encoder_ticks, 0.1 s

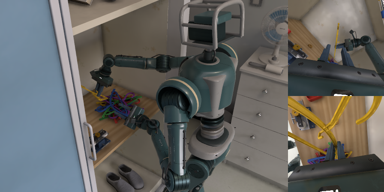R joints 73 -12 -54 39 54 -77 -52, 618 105 198, 22 32 -92, 97 3 24, 10. L joints -26 29 -26 137 -75 -39 -56, 389 189 231, 99 0 10, -7 -74 67, 36. Torso joints 459. Base. Camera -388 1064 1084, 48 -68 -55, -82 -57 -1
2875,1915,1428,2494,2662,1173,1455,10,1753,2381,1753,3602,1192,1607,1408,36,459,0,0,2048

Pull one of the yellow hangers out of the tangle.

2875,1916,1419,2500,2678,1210,1255,0,1730,2392,1770,3621,1221,1615,1447,36,459,0,0,2048
